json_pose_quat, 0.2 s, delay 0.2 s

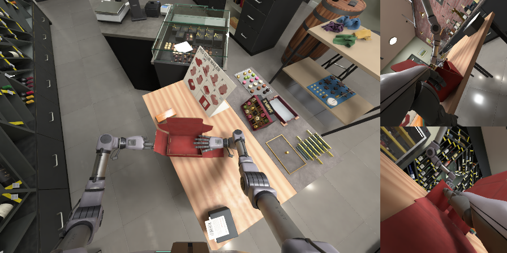R 450 -95 868, 10 64 -76, -7 77 64, 30, tips 56 104 74, 30 144 96, 5 153 102, -20 145 97, -44 122 85. L 431 262 958, 25 -37 -90, 10 93 -35, 66, tips 15 -6 124, 24 -87 126, 5 -87 125, -11 -40 66, -27 -38 60. Base. Head 0 66. Camera 220 0 1729, 41 0 -91, 0 -100 0
{"right": {"position": [0.450, -0.095, 0.868], "rotation": [0.057, -0.016, 0.938, 0.341], "gripper": 0.030, "thumb": [0.056, 0.104, 0.074], "index": [0.030, 0.144, 0.096], "middle": [0.005, 0.153, 0.102], "ring": [-0.020, 0.145, 0.097], "little": [-0.044, 0.122, 0.085]}, "left": {"position": [0.431, 0.262, 0.958], "rotation": [0.133, 0.027, 0.974, -0.184], "gripper": 0.066, "thumb": [0.015, -0.006, 0.124], "index": [0.024, -0.087, 0.126], "middle": [0.005, -0.087, 0.125], "ring": [-0.011, -0.040, 0.066], "little": [-0.027, -0.038, 0.060]}, "base": [0.000, 0.000, 0.000], "head": [0.001, 1.153]}

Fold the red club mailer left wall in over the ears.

{"right": {"position": [0.443, -0.096, 0.855], "rotation": [0.039, -0.004, 0.944, 0.327], "gripper": 0.026, "thumb": [0.054, 0.105, 0.074], "index": [0.029, 0.139, 0.101], "little": [-0.041, 0.107, 0.099]}, "left": {"position": [0.429, 0.227, 0.972], "rotation": [0.144, 0.046, 0.956, -0.252], "gripper": 0.041, "thumb": [0.016, -0.029, 0.122], "index": [0.023, -0.074, 0.125], "middle": [0.005, -0.075, 0.124], "ring": [-0.011, -0.040, 0.064], "little": [-0.027, -0.038, 0.058]}, "head": [-0.001, 1.153]}
